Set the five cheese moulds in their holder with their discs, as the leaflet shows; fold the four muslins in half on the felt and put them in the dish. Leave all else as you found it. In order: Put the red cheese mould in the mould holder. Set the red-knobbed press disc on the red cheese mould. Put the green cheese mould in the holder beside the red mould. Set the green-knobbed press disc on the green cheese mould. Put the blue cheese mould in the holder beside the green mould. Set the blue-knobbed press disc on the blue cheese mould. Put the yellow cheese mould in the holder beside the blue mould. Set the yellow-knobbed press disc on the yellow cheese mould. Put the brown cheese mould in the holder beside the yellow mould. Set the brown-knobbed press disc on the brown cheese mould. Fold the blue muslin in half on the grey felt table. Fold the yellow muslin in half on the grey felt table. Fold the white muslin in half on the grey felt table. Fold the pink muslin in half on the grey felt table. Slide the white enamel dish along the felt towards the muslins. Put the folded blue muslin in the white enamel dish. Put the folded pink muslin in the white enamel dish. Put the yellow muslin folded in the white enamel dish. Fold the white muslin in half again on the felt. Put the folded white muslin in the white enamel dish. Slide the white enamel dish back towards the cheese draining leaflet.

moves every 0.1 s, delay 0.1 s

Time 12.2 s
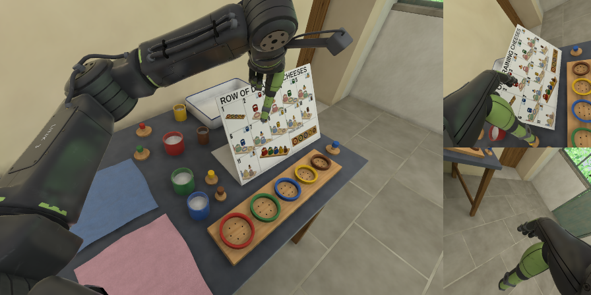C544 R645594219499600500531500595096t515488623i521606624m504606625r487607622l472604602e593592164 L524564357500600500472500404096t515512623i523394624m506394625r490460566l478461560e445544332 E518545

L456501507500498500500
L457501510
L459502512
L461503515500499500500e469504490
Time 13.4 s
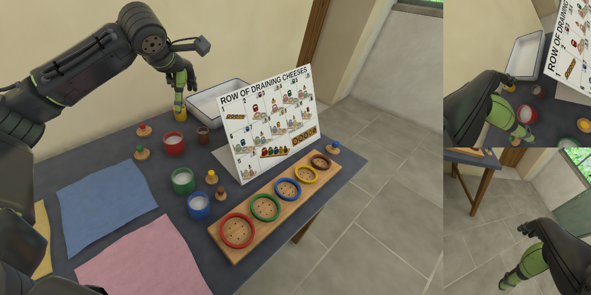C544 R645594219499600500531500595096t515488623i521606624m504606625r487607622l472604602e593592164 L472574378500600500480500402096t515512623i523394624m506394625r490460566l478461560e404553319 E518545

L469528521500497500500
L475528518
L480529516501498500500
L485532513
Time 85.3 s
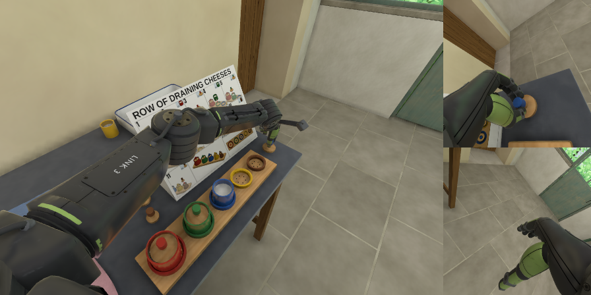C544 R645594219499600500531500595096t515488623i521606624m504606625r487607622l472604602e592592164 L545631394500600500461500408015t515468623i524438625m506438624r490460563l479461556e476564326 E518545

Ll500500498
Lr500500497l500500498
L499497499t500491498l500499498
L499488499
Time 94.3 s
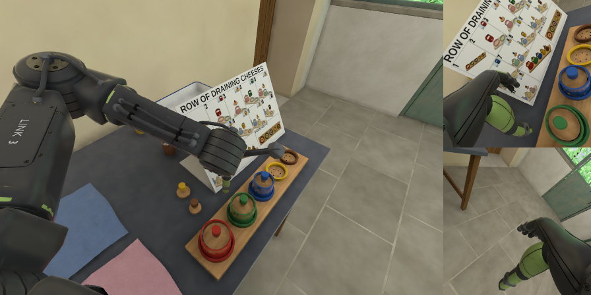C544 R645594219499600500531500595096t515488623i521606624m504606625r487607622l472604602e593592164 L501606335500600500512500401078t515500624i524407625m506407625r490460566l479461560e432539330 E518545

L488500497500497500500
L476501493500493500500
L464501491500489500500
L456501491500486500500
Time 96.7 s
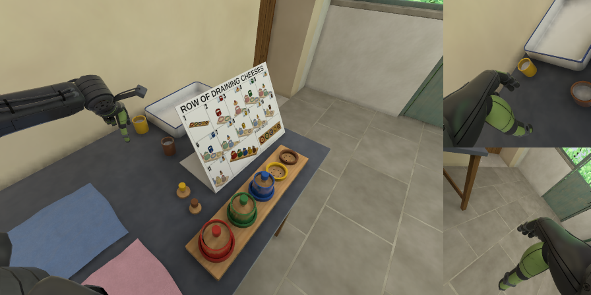C544 R646594219499600500531500595096t515488623i521606624m504606625r487607622l472604602e593592164 L418608385500600499538499407078t515500624i524407625m506407625r490460566l479461560e385547300 E518545

L490506546e527497530
L494508546
L498510545
L501513543
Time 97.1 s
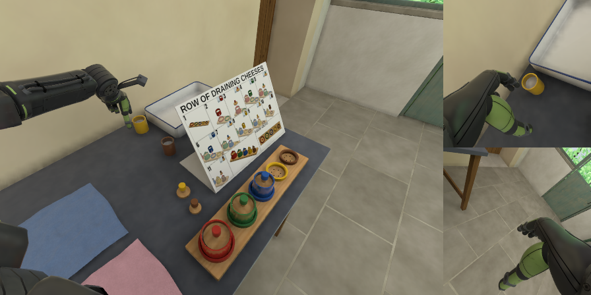C544 R646594219499600500531500595096t515488623i521606624m504606625r487607622l472604602e593592164 L413611405500600499538499407078t515500624i524407625m506407625r490460566l479461560e396546312 E518545

L502512536
L503510525
L503506513
hold
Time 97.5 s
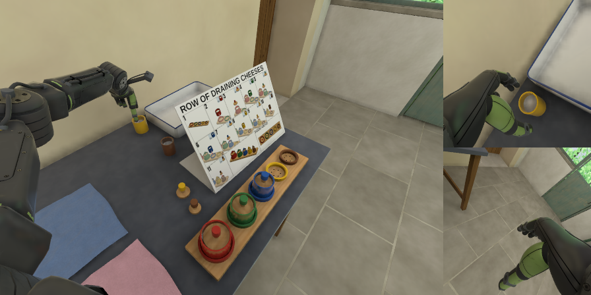C544 R645594219499600500531500595096t515488623i521606624m504606625r487607622l472604602e593592163 L413616420500600499538499407078t515500624i524407625m506407625r490460566l479461560e412552323 E518545

hold
hold
hold
hold
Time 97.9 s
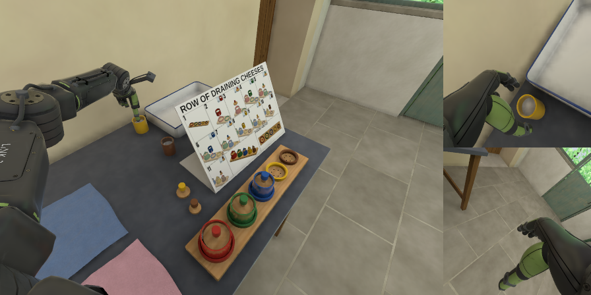C544 R645594219499600500531500595096t515488623i521606624m504606625r487607622l472604602e593592164 L413616421500600500538500407078t515500624i524407625m506407625r490460566l479461560e414553324 E518545

hold
L500499499
hold
L500499499
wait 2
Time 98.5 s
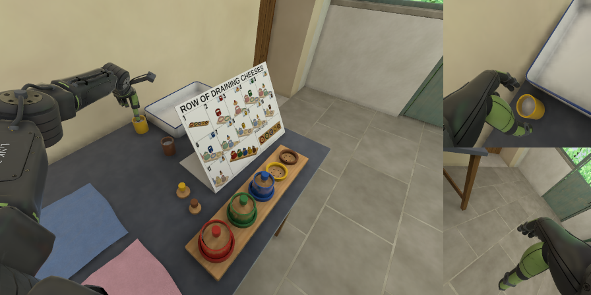C544 R645594219499600500531500595096t515488623i521606624m504606625r487607622l472604602e593592164 L414616421500600500538500407078t515500624i524407625m506407625r490460566l479461560e414553324 E518545

L498503501
L496508502
L496514502
L497517502
L498519501
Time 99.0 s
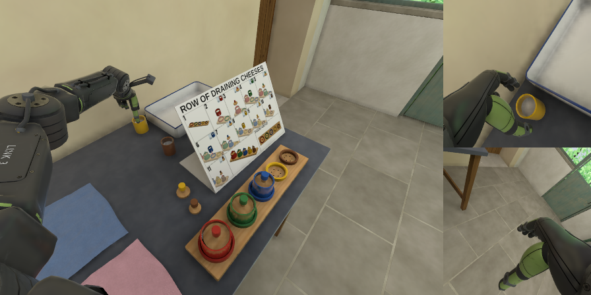C544 R645594219499600500531500595096t515488623i521606624m504606625r487607622l472604602e593592164 L412620422500600500538500407078t515500624i524407625m506407625r490460566l479461560e415555325 E518545

L499519500
L500516500
L500511500
L499505499
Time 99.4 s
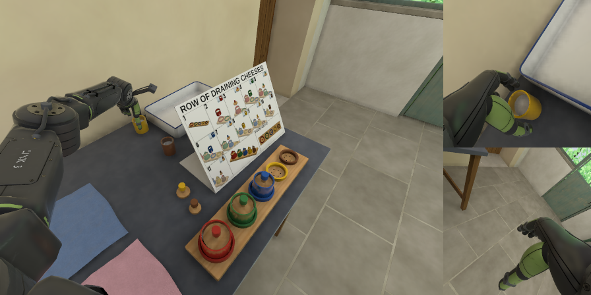C544 R645594219499600500531500595096t515488623i521606624m504606625r487607622l472604602e593592164 L412628422500600500538500407078t515500624i524407625m506407625r490460566l479461560e419560326 E518545

L500501499
hold
L500499500
hold
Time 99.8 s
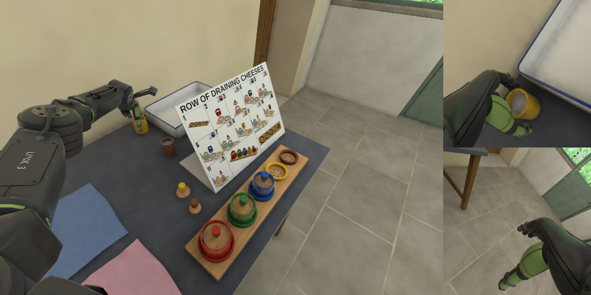C544 R645594219499600500531500595096t515488623i521606624m504606625r487607622l472604602e593592164 L412629422500600500538500407078t515500624i524407625m506407625r490460566l479461560e419561326 E518545

hold
Lt500494500i500506500m500506500
Lt500488500i500512500m500512500
Li500512500m500512500
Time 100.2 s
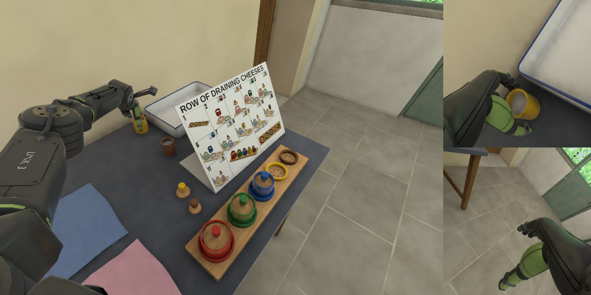C544 R645594219499600500531500595096t515488623i521606624m504606625r487607622l472604602e593592164 L412629422500600500538500407072t515497625i524411625m506410625r490460566l479461560e419561326 E518545

Lt500499500i500501500m500501500
Lt500495500i500502500m500502500r500500499l500500499
Lt500497500i500503500m500503500r499500500l501500500
Lm500505500r500500501
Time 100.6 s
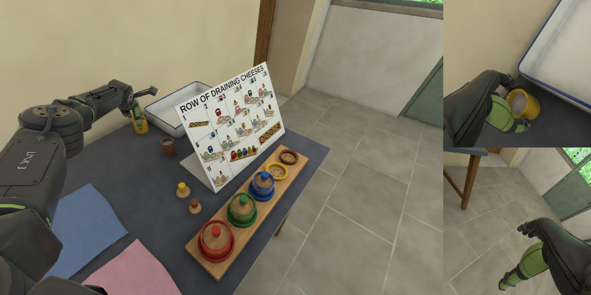C544 R645594219499600500531500595096t515488623i521606624m504606625r487607622l472604602e593592164 L412629422500600500538500407057t515489625i524418626m506417625r490460566l479461559e419561326 E518545

Lt500499500i500501500m500501500r500500501
Lt501494499i500502499m500501499r500500499l500499499
Lt501488499i499504500m500504499r500500497l500500497
Lt501487499i499505500m500505499
Lt500487498i499508499m500507499r500500497l501500497
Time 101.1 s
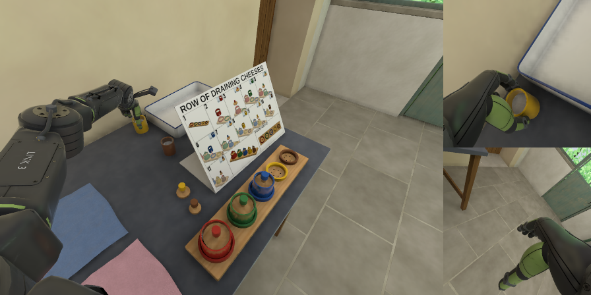C544 R645594219499600500531500595096t515488623i521606624m504606625r487607622l472604602e593592164 L412629422500600500538500407050t515485624i524420625m506420625r490460564l479461558e419561326 E518545

Lt500490499i500507499r500500497
Lt500493499i500506499m500505499r500500497l501499498
Lt500494500i500504500m500503500r500500497l500500498
L500497500t500496500i500502500m500502500r500499498l500499498
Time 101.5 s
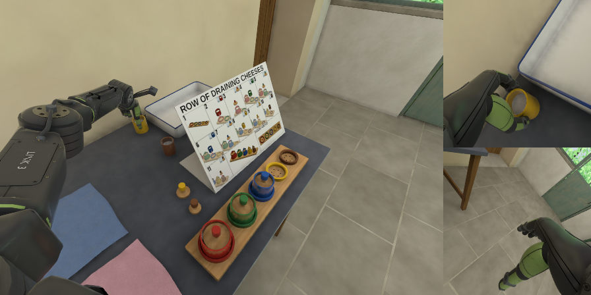C544 R645594219499600500531500595096t515488623i521606624m504606625r487607622l472604602e593592164 L412629422500600500538500407049t515486624i524422625m506421625r490460561l479460555e419561326 E518545

L500487500t500497500m500501500
L500474499m500501500r500499501l500500501e490483498
L499464498t501498500i500501500r500499502l500500502e487477496
L499461495m500501500r500500503l500501503e484474493
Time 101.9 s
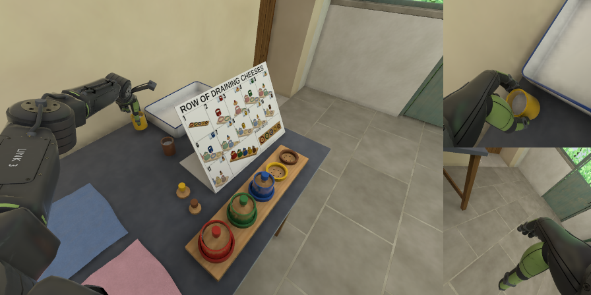C544 R645594219499600500531500595096t515488623i521606624m504606625r487607622l472604602e593592163 L412623422500600500538500407050t515486625i524421625m506421625r490459560l479460554e417558325 E518545

L501468483
L502476470t500497500
L502483460t500496500i499502500
L504486454
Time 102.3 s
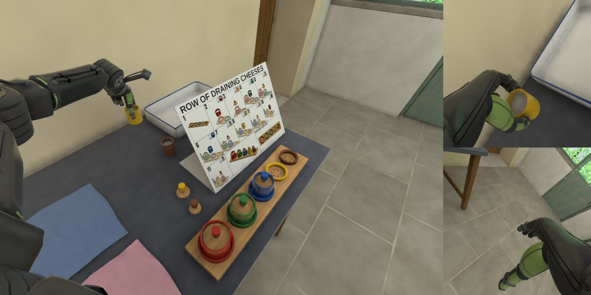C544 R645594219499600500531500595096t515488623i521606624m504606625r487607622l472604602e593592163 L412610413500600500538500407051t515487625i524421626m506421626r490460563l479461557e405547319 E518545

L507490450r500500499
L511492450t500496499l500499499
L513494450
L515495452
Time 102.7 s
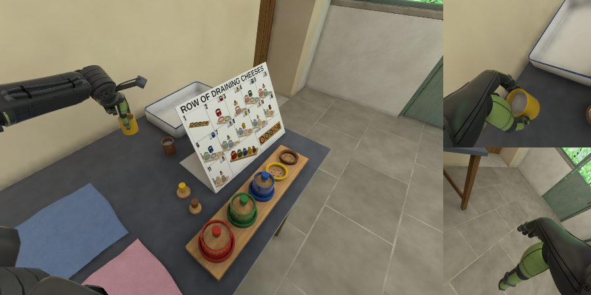C544 R646594219499600500531500595096t515488623i521606624m504606625r487607622l472604602e593592164 L416607392500600501538501407050t515486625i523421626m506421626r490460562l478460556e390545305 E518545

L518497453
L521498456
L524498459
L528499461
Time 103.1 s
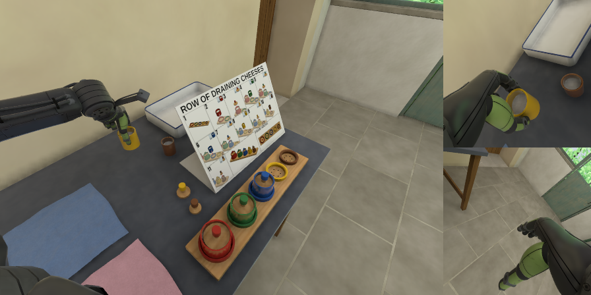C544 R646594219499600500531500595096t515488623i521606624m504606625r487607622l472604602e593592164 L424606373500600501538501407050t515486624i523421626m506421626r491460562l478460556e382547295 E518545

L531500463e501498500
L534500464e505494507
L537499466
L539500468
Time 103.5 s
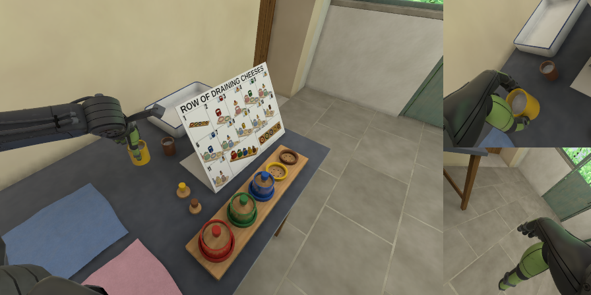C544 R646594219499600500531500595096t515488623i521606624m504606625r487607622l472604602e593592164 L438605356500600501538501407050t515486624i523421626m506421626r491460562l478460556e381547294 E518545

L540500471
L541500474499499500500
L542499475499498500500e536487537
L543498476499498500500e543486538
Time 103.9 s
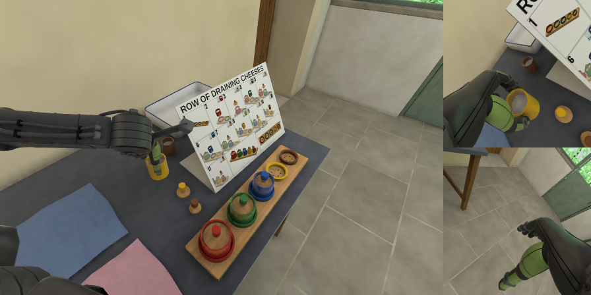C544 R645594219499600500531500595096t515488623i521606624m504606625r487607622l472604602e593592164 L456605344500600501539500408050t515486624i523421626m506421626r491460562l478460556e389544305 E518545

L544498478500498500500e547487537
L544498479500498500500
L544495484
L543493491499503500500
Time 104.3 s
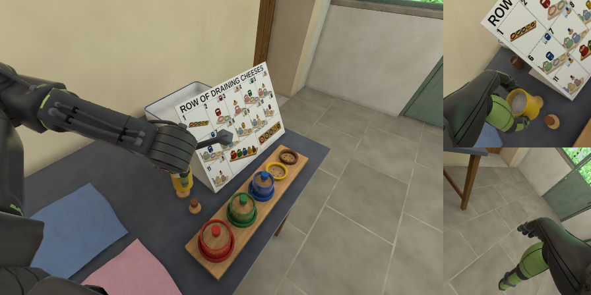C544 R645594219499600500531500595096t515488623i521606624m504606625r487607622l472604602e593592164 L475604334499600501541501409050t515486624i523421626m506421626r491460562l478460556e410538321 E518545

L544490499499507499500
L545487507500509499500e538489510
L546486513500509500500e536488508
L546486518500509500500e536490505
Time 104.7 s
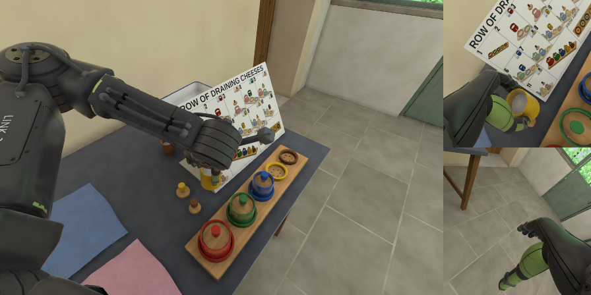C544 R645594219499600500531500595096t515488623i521606624m504606625r487607622l472604602e593592164 L495600335500600500532501405050t515486624i523421626m506421626r491460562l478460556e429535328 E518545

L546489520500510499500
L544493520500510499500
L542497521500510499500
L542498523500510499500
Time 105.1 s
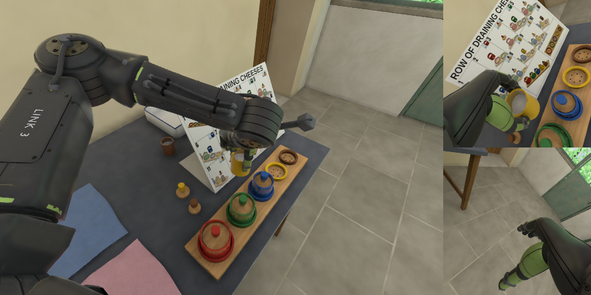C544 R645594219499600500531500595096t515488623i521606624m504606625r487607622l472604602e592592164 L515596343499600500518500402050t515486624i523421626m506421626r491460562l478460556e443533330 E518545

L542498525501510499500
L541498526501510500500e529503499
L540503525501510500500e530506498
L540513524501509499500e533512497
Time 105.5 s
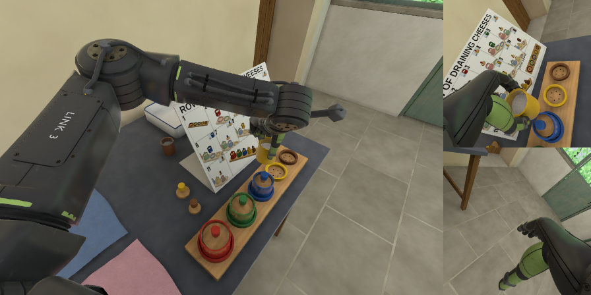C544 R645594219499600500531500595096t515488623i521606624m504606625r487607622l472604602e592592164 L533596354499600500504500400050t515486624i523421626m506421626r491460562l478460556e456535330 E518545

L533524520500506499500e530518497
L520533513500504499500e522521498
L508536507501502499500
L500533503
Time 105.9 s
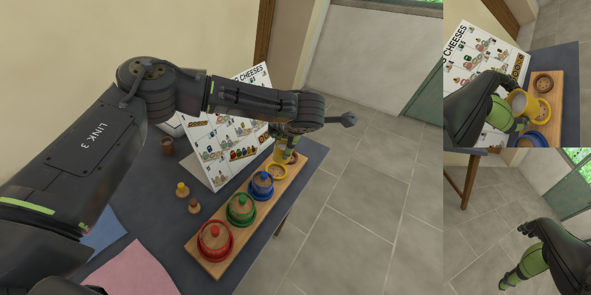C544 R645593219499600500531500595096t515488623i521606624m504606625r487607622l472604602e592591164 L546607360499600499495499400050t515486624i523421626m506421626r491460562l478460556e468541329 E518545

L498523501
L498511500
hold
hold
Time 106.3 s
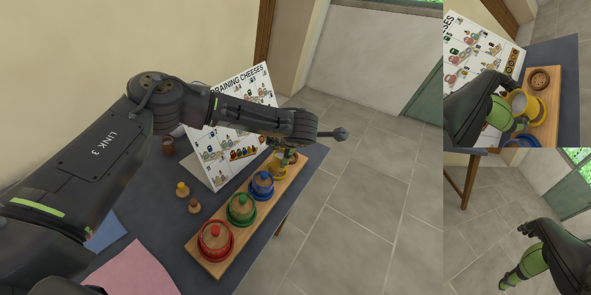C544 R645593219499600500531500595096t515488623i521606624m504606625r487607622l472604602e593591164 L546616361500600500495500400050t515486624i523421626m506421626r491460562l478460556e470547329 E518545

hold
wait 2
L498498500
hold
hold
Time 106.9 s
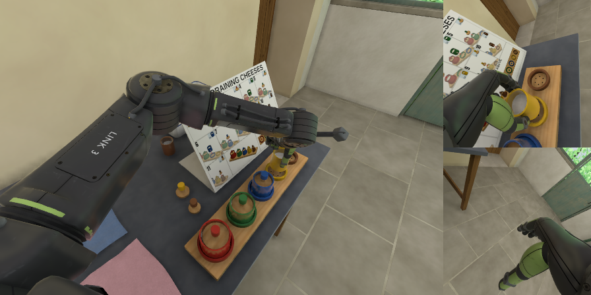C544 R645593219499600500531500595096t515488623i521606624m504606625r487607622l472604602e593591164 L546616361500600500495500400050t515486624i523421626m506421626r491460562l478460556e470547329 E518545

L498499499
hold
hold
L498500499
L498502499
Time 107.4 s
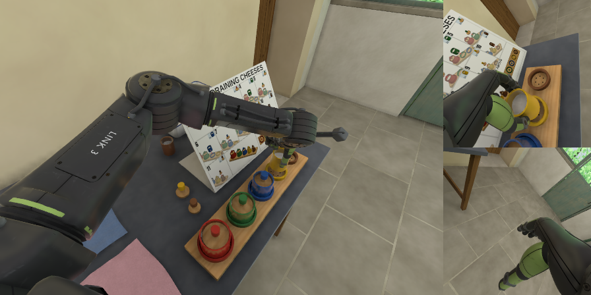C544 R645593219499600500531500595096t515488623i521606624m504606625r487607622l472604602e593591164 L545616361500600500495500400050t515486624i523421626m506421626r491460562l478460556e469547329 E518545

L497505498
L497507498
L498508499
L499508500
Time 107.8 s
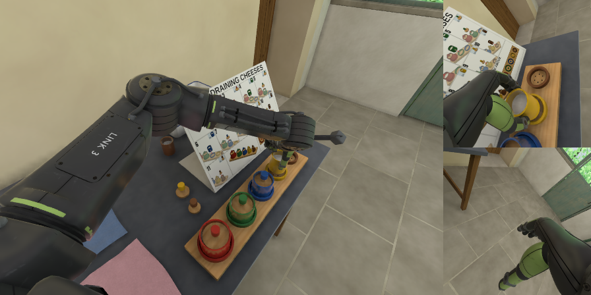C544 R645593219499600500531500595096t515488623i521606624m504606625r487607622l472604602e593591164 L545618360500600500495500400050t515486624i523421626m506421626r491460562l478460556e469549330 E518545

L499509500
L499508499
L499506499
L499504500
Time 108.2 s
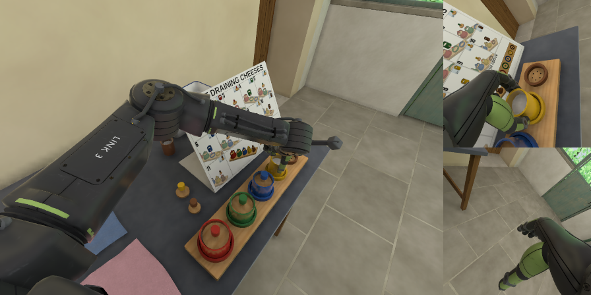C544 R645593219499600500531500595096t515488623i521606624m504606625r487607622l472604602e593592164 L545622360500600500495500400050t515486624i523421626m506421626r491460562l478460556e470551330 E518545

L499502500
hold
hold
L499501500t500498500i500501500
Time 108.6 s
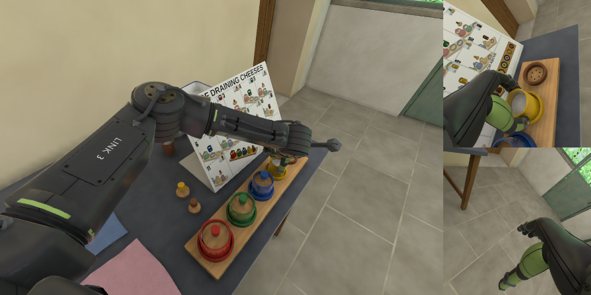C544 R645593219499600500531500595096t515488623i521606624m504606625r487607622l472604602e593592164 L545624361500600500495500400050t515486624i523421626m506421626r491460562l478460556e470552330 E518545

Lt500499500i500501500m500501500
L499500500t500502500i500498500m500498500
Lt500504500i500495500m500495500
Lt500509500i500490500m500489500r500500501l500500501
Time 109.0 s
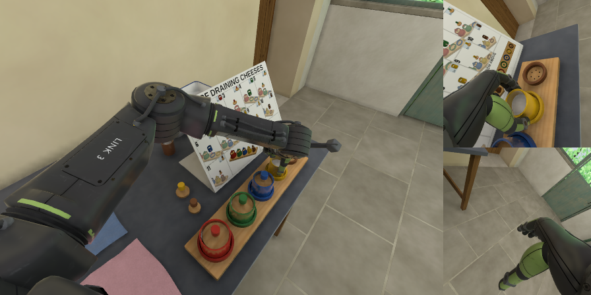C544 R645593219499600500531500595096t515488623i521606624m504606625r487607622l472604602e593592164 L545624361500600500495500400053t515488624i523420626m506420626r491460562l478460556e470552330 E518545

Lm500491500r500500502l500500502
Lt500505500m500495500
Lr500500502
Lr500500502l500500501
hold
Ll501501502
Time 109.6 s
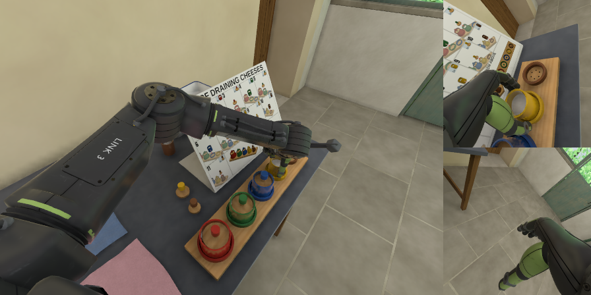C544 R645593219499600500531500595096t515488623i521606624m504606625r487607622l472604602e593591164 L545624361500600500495500400070t515496624i524411626m507411626r491460565l478460558e470552330 E518545

hold
L499495500r500500501
L499487500e501491501
L499476500e499483500
L499466500
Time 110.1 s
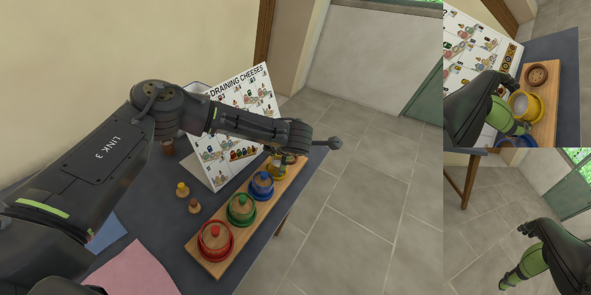C544 R645594219499600500531500595096t515488623i521606624m504606625r487607622l472604602e592592164 L545621361500600500495500400070t515496624i524411626m507411626r491460566l479461560e470551330 E518545

L498464499
L498470499
L499480500
hold
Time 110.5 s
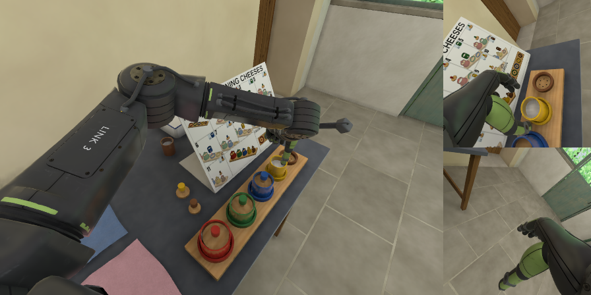C544 R645594219499600500531500595096t515488623i521606624m504606625r487607622l472604602e592592164 L545608361500600500495500400070t515496624i524411626m507411626r491460566l479461560e468544330 E518545

L499497500
hold
hold
L491498494500498500500t500494500i500509500m500510500
L481496487500495500500i500510500
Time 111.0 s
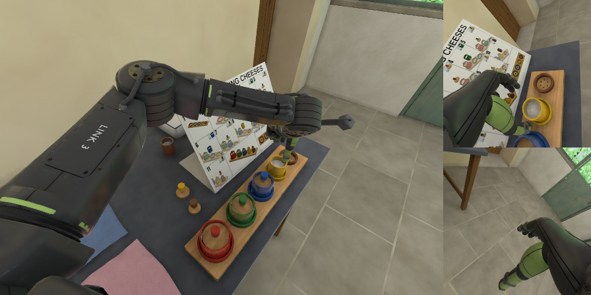C544 R645594219499600500531500595096t515488623i521606624m504606625r487607622l472604602e592592164 L545607360500600500495500400070t515496624i524411626m507411626r491460566l479461560e468543330 E518545

L471494481500493500500i500504500m500505500e482488502
L463493476500491500500t500495500i500503500m500503500e478487502
L459494475500490500500t500495500
L458495477500490500500t500497500m500503499
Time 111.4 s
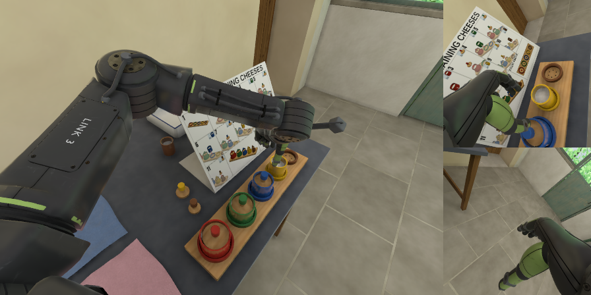C544 R645594219499600500531500595096t515488623i521606624m504606625r487607622l472604602e592592164 L534604353500600500505500400056t515490624i524418626m506419626r491460566l479461560e460539331 E518545

L458497480499490500500t500498500m500501500
L458498481499489501500
L457500482499489501500m500499500
L455501483499488500500e472498498
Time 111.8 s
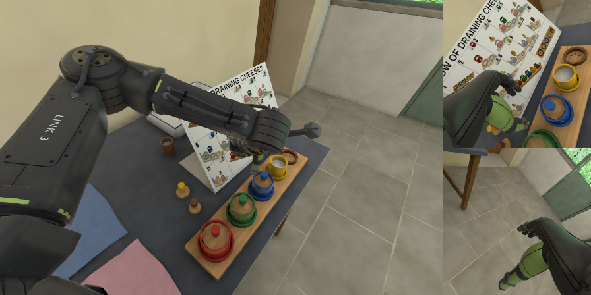C544 R645594219499600500531500595096t515488623i521606624m504606625r487607622l472604602e593592164 L516603344500600501520500402050t515486624i523421626m506421625r491460566l479461560e447537331 E518545

L452503484499488500500e471498496
L451505485500488501500
L452507488500487501500
L455508493499488500500
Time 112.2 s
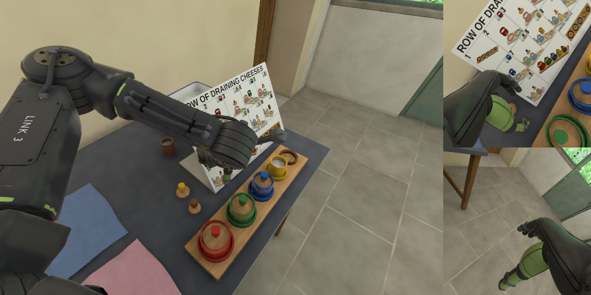C544 R645594219499600500531500595096t515488623i521606624m504606625r487607622l472604602e593592164 L496605336500600501537500407051t515486624i523421626m506421625r491460566l479461560e434538330 E518545

L458510500499490500500
L462513507500492501500e468506490
L466520513500495501500e471508489
L470526516e472512489
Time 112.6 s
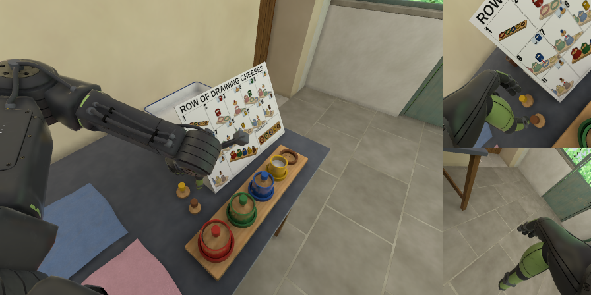C544 R645594219499600500531500595096t515488623i521606624m504606625r487607622l472604602e593592164 L478609336500600500551500414051t515486624i523421626m506421625r491460566l479461560e419541326 E518545

L476526516500499500500
L484520514500499500500
L491511508
hold
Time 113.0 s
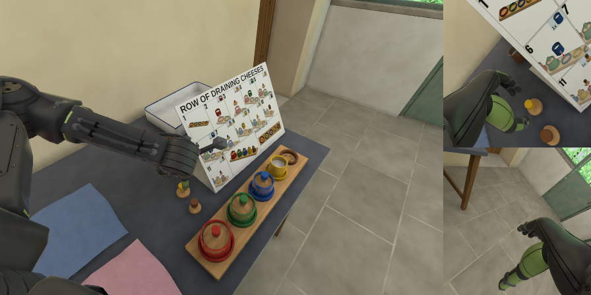C544 R645594219499600500531500595096t515488623i521606624m504606625r487607622l472604602e593592164 L468619342500600500553500415051t515486624i523421626m506421625r491460566l479461560e410546322 E518545

hold
hold
hold
L499500501
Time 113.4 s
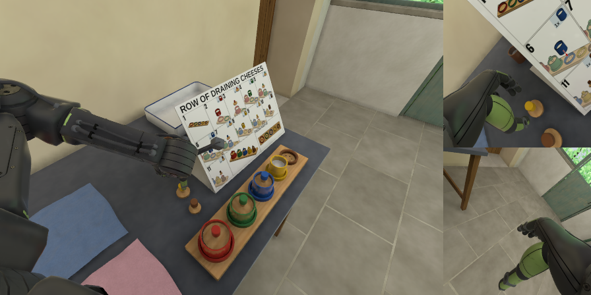C544 R645594219499600500531500595096t515488623i521606624m504606625r487607622l472604602e593592164 L467620343500600500553500415051t515486624i523421626m506421625r491460566l479461560e409546322 E518545

L500501501
L500501502
hold
L500500501
L500500500
